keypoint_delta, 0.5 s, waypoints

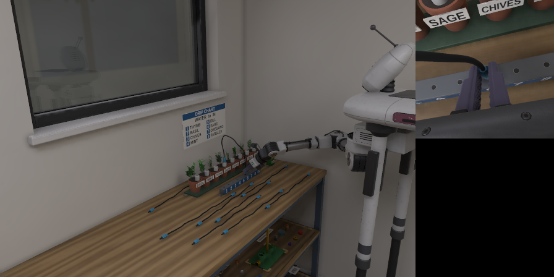R 197 737 1835, -56 69 45, 62 -1 78, 11. Base. Camera 1660, -1 28 96, 100 3 0

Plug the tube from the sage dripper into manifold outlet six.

R500523500508501508494501491 B500500500
